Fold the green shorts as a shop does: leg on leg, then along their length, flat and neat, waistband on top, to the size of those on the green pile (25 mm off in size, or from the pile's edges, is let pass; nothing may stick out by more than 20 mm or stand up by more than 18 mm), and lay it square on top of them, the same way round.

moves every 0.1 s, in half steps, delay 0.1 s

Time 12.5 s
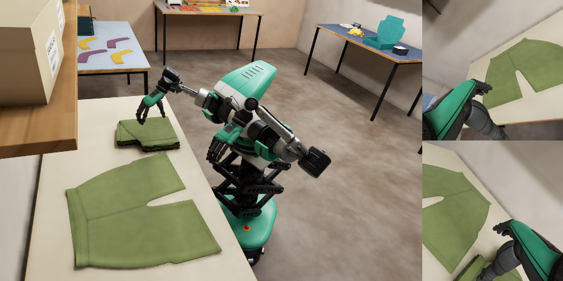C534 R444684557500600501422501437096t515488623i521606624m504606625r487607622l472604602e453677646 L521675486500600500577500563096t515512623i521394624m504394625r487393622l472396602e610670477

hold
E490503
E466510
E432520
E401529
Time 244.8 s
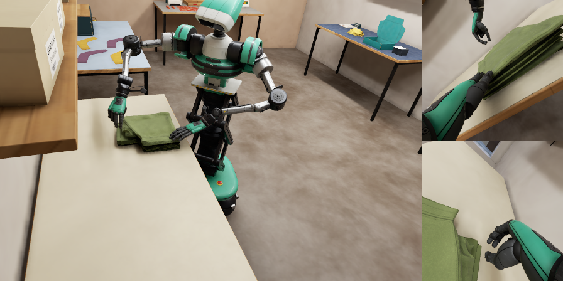C534 R398709577490599497495496400015t515532625i524562625m506562625r490540566l478539559e393642684 L483734591475596488588527539030t555396574i527357596m505347602r482355597l460378585e599673613

hold
R502502499
hold
R500502500t500499500i500501500m500501500
R504504505
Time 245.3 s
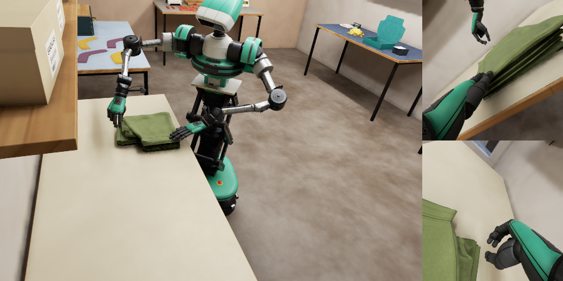C534 R398708577490599496494496400015t515532625i524562625m506562625r490540566l478539559e394642684 L483734591475596488588527539030t555396574i527357597m504347602r482355597l460378585e599673613

R509506508503498500500t500498500i500502500m500502500
R512508513
R512508513503498500500t500497500i500503500m500503500 Li500501501
R514510515504498502500
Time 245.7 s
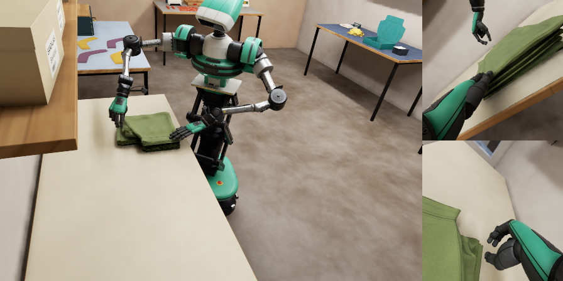C534 R400709579490599497495497400018t515530625i524563625m506563625r490540566l478539559e393642685 L483734591475596488588527539030t555396574i527357597m504347602r482355597l460378585e599673613

R514512515506498501500t500496500i500503500m500503500
R512514513504498499500 Li501500501
R509514508t500497500i500503500m500503500
R505516506500498500500i500502500m500502500
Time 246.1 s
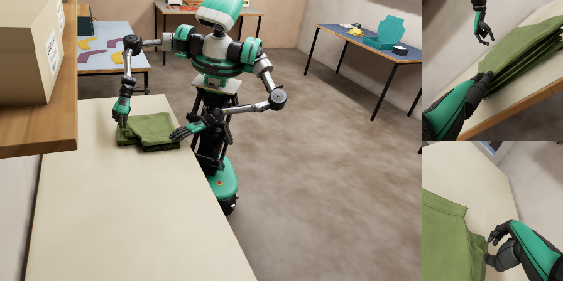C534 R403712582490599500497500400025t515527625i524566625m506567625r490540566l478539559e393643686 L483734591475596488588527539030t555396574i527356597m504347602r482355597l460378585e599673613

R502518503 Li500501501
R500518500 Lm500516514
R499518498
R499518498 Li500501500
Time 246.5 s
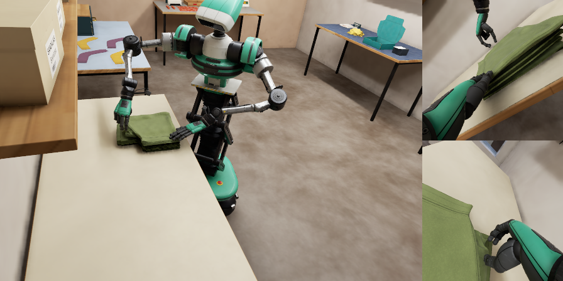C534 R404715583490599500498500400028t515525625i524568625m506568625r490540566l478539559e393644687 L483734591475596488588527539030t555396574i527357598m504347602r482355597l460378585e599673613

R500516500
R502516499
R502516499 Li499501499
R499512498 Li499500498m501515514
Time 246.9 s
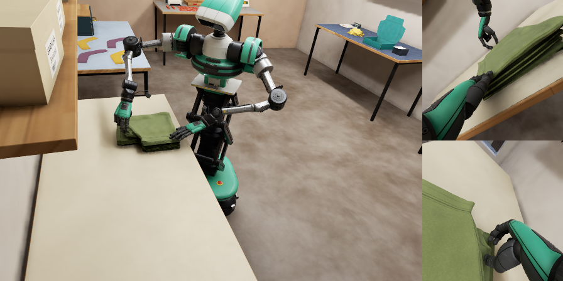C534 R403719583490599500498500400028t515525625i524568625m506569625r490540566l478539559e393645686 L483734591475596488588528539029t555396574i527358599m504347602r482355597l460378585e599673613

R499508498 Li500500498
R499506498 Li500500497
Li500499495m501514513
Li500497492
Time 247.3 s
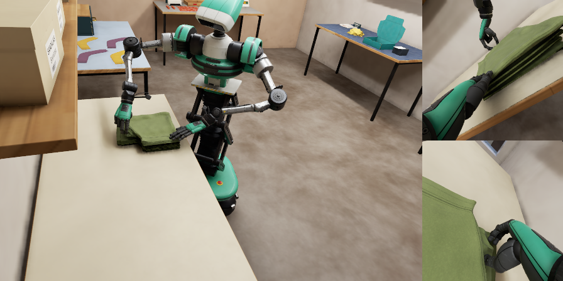C534 R404720583490599500498500400028t515525625i524568625m506569625r490540566l478539559e393646686 L483734591475596488588528539030t555396574i527357598m504347602r482355597l460378585e599673613

Rt500503499 Li500497494
Rt501511498i499496499m500496499r500501499l501500499 Li500498500
R500500500t502519495i499492498m500492497r500500497l501500497 Li500501505
Rt502522493i499489497m500490496 Li500503506
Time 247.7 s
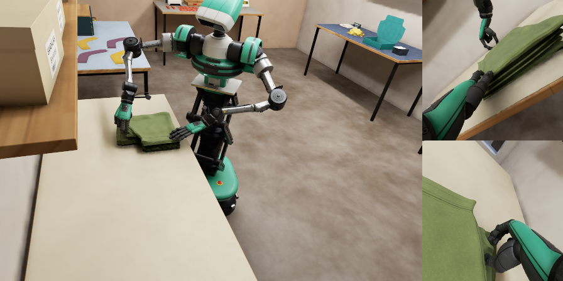C534 R403720583490599500498500400027t515527624i524568625m506568625r490540566l478539559e393646686 L483734591475596488588527539031t555396574i527354591m504346602r482355597l460378585e599673613

Rt503524490i499487496m499488495r500500497
R500502500t502516493m499491497r500500497l501500498
Rt502517492i499490497m499491497l501501498 Lm500515514
Rt502517492i498489497m500491497r500500497l500500498
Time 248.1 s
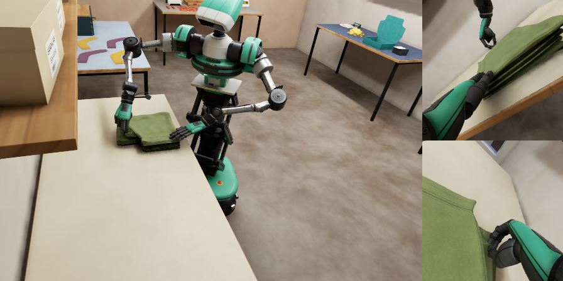C534 R404720584490599500498500400000t516545620i523560623m506558622r490540562l479539556e393646686 L483734591475596488588527539030t555396574i527356596m504346602r482355597l460378585e599673613

R500500500t502518491i498488496m500491497r500500497l500500498 Li500501501r500501500
Rt502520490i498486495m500490496l500500498
Rt502519491i499486495r500501498l500501498
R500502500t502520490m500490495l500501498 Li500501502m501515515
